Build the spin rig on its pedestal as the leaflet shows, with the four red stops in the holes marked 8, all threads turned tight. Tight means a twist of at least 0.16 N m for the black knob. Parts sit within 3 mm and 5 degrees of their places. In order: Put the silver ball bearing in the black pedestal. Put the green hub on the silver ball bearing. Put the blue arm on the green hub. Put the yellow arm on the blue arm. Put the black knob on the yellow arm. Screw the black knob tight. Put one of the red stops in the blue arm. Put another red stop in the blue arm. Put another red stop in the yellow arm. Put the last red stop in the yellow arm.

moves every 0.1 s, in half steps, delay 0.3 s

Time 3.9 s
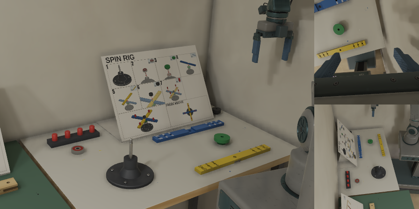C522 R599584578500600500593500537110e608503492

hold
R492492497
R477480495
R448482489500496500500
R417502481500492500500
R396524476500490502500
R392536474500490502500
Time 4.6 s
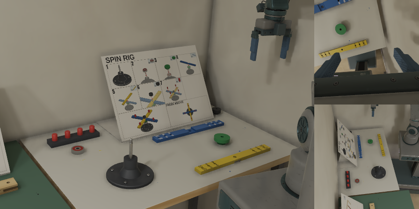C522 R596581577500600500593500538110e607503492

R394540476502488502500
R394542476502484502500
R394544476501484504500
R394544476501484504500
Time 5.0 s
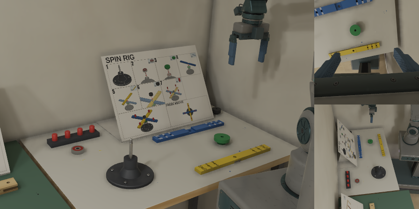C522 R576586573499600500590501544110e605503491

R394544476502484502500
R392542476502482502460
R392544476503482504460
R394544478501484504467
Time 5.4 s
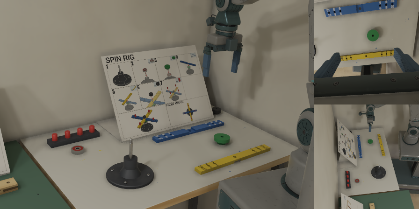C522 R557594568498600501585501552110e600505496

R396544476502484502500
R392542476502484502500
R394544476502482502500
R394544478503482504500
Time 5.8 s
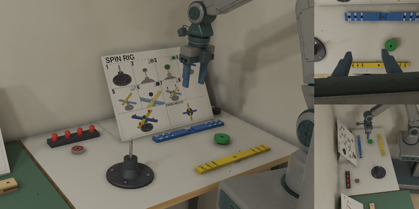C522 R533604563496600501578502563060e593508503

R394544476503484504500
R392542476503484504500
R392542476502484502500
R394544476502484502500
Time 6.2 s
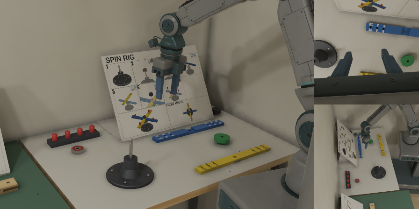C522 R511613558495600502569502572060e582514511

R394544476503484504500
R394542476503482504500
R394542476503482504500
R392544476502484502500
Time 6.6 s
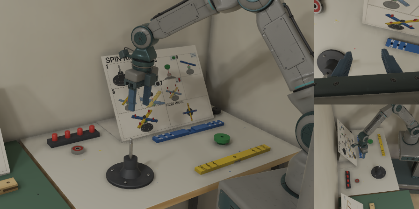C522 R490622553494600503561501579060e568523517

R394546476502486502500
R394546476502486502500
R400552477503488504500
R406558481503492504500
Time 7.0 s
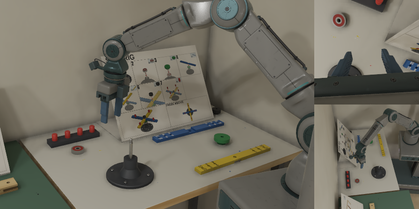C522 R468631548492600503551501586060e552536519

R430560487502494502500
R459554494
R484536500
hold
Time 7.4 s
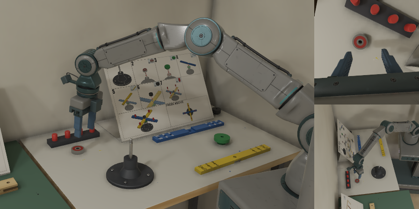C522 R448642543491600504545500589060e536553518

hold
R500500500
hold
hold
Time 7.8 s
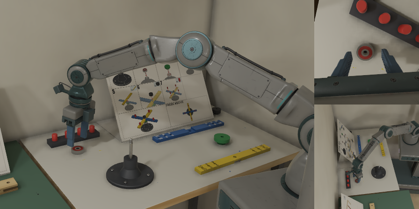C522 R445648543491599504544500590060e531562517

R503516494
R505532491
R503540492
R500532498
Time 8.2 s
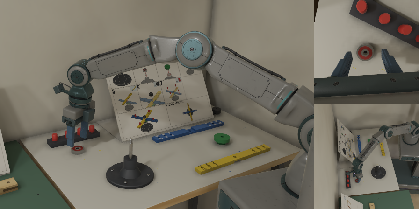C522 R445648543491599504544500590060e531562517

R498520500
hold
hold
R502498500500500500460
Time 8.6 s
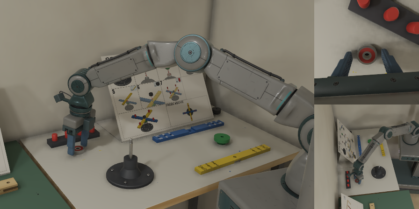C522 R445655541491599504544500590060e530564517

R502500500500500500460
R500500500500500500460
R500500500500500500490
R500496500500500500490
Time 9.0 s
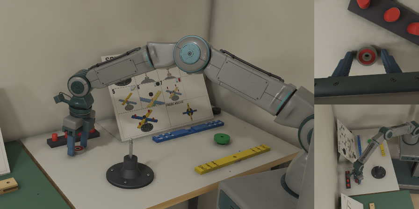C522 R445656541491599504544500590058e530565517

R504482499500500500490
R507462495
R524442483e528442500
R542430468
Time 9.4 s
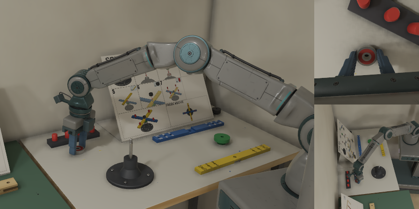C522 R445656541491599504544500590041e530565517

R559430456
R568436448
R571444446
R573446446
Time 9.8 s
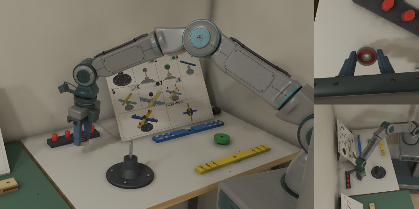C522 R451644537490599505544500590041e535554516

R575446443
R575448443
R575450443
R575454443
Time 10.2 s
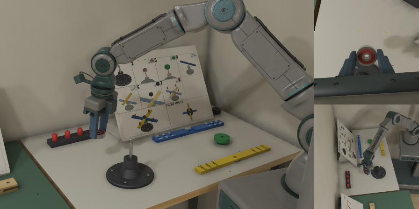C522 R465633526490599505544500590041e547535511

R573462442
R569474446
R551496461
R529514478
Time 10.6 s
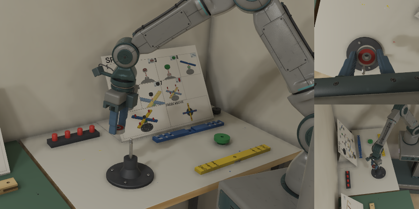C522 R480623515490599505544500590041e560521504

R509516493
hold
hold
R500500500
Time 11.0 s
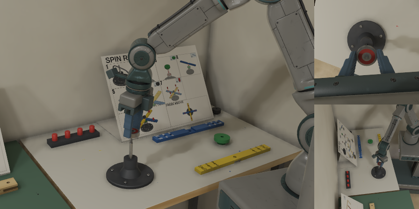C522 R489623508491599505544500590041e568514498

R498504500
R496508499
R496510499
R498510498
R500510500
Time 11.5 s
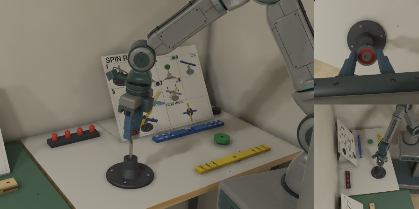C522 R489623508491599504544500590041e567515498

R500510500
R500512500
R502512500
R502510500
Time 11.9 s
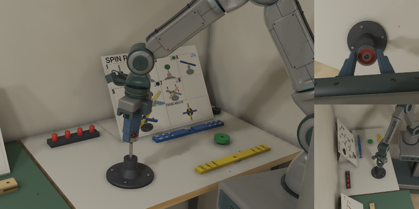C522 R488625508491599504544500590041e566516499

R500510500
R500510500
R500512500
R500512500
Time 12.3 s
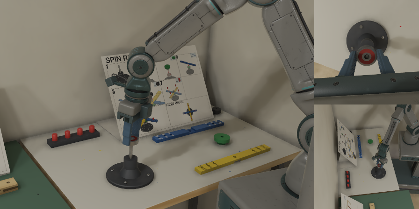C522 R488628508491599504544500590041e565516499

R500510500
R500510500
R500510500
R500512500
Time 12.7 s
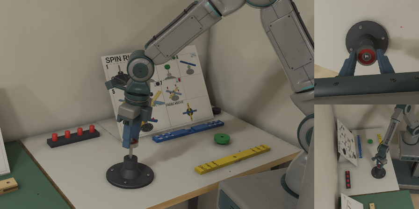C522 R488630508491599505544500590041e563517500

R500510500
R500510500
R500510500
R500512500
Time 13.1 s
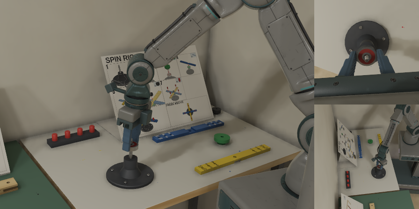C522 R488633508491599504544500590041e562518500

R500512500
R500510500
R500510500
R500510500
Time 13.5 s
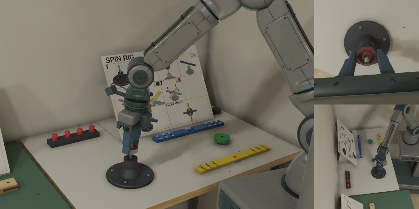C522 R488635508491599504544500590041e561519501

R500512500
R500512500
R500510500
R500510500
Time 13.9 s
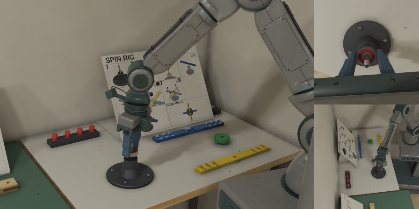C522 R488637508491599504544500590041e560520501

R500510500
R500512500
R500510500
R500510500
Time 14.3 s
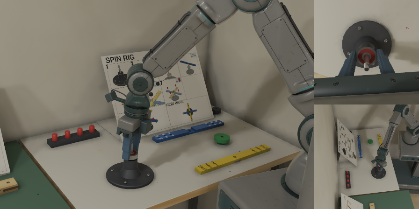C522 R488639508491599504544500590041e559521501

R500500500
hold
hold
hold
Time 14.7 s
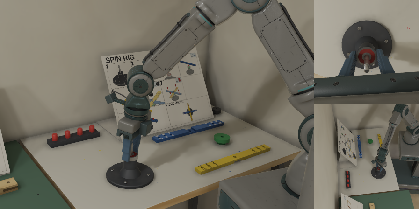C522 R488640508491599504544500590041e558521501

hold
hold
R500500500500500500517
hold
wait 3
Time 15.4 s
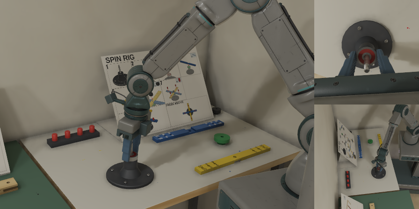C522 R488640508491599504544500590049e558521501

R504484499
R506462499
R514434500
R523414505
R541414521500500498500
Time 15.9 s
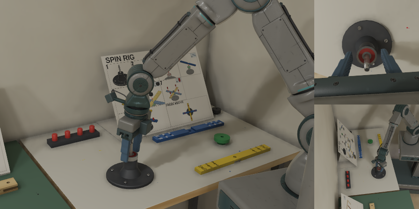C522 R488639508491599504544500590058e559521501

R559426536497500496500
R576456552497500496500
R583486561497500496516
R586510567499500496500
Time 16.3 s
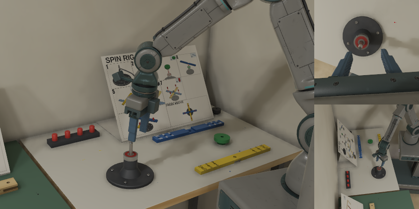C522 R494623510491600505544500590058e569513498

R584524567499500496500
R584530567499500496500
R584530567497500496500
R584530567497500496500
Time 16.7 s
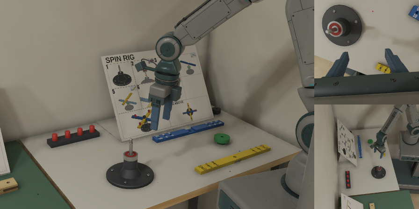C522 R511620523493600503544500590074e581509497

R586530567
R584530567499500496500
R584530567
R584532567499500496500
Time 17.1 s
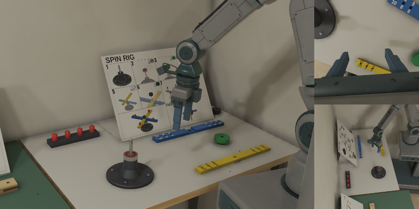C522 R528626536495600502543500590074e587508501

R584532565499500496500
R582532567499500496500
R582536566497502496500
R577542562
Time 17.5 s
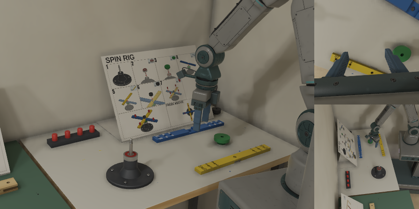C522 R545633550497600501543500590074e591509507

R570550555500500498500
R548550540
R523546521
R507530505
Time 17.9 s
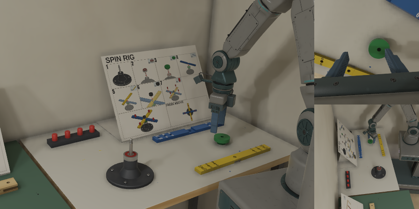C522 R561641563499600500544501590074e595513516

hold
hold
hold
hold
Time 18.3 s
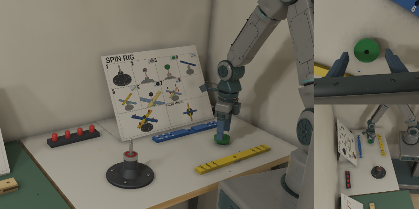C522 R565649567500600500544500590074e596518524

R499512504
R497524505
R497530505
R498526500
R500514500
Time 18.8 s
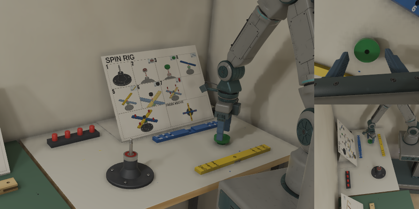C522 R565649567500600500544500590074e595518525

R500506500
hold
R500500500500500500460
R500500500500500500460
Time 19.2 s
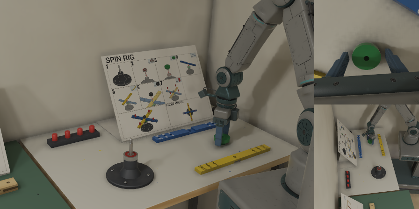C522 R565654568500600500544500590074e593521528

R500500500500500500460
R500500500500500500490
R500488498500500500490
R495470495500500500490
